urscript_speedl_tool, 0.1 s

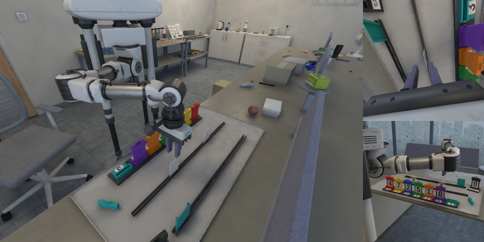R -19 418 424, 0 100 1, -79 -1 61, 26. Base. Camera 567, 1 56 83, 100 -2 0

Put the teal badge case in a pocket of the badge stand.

speedl(in_tool([0.147, -0.173, 0.030, 0.00, 0.00, 0.00]), a=5)
rq_move(195)
set_base([0.000, 0.000, 0.00])
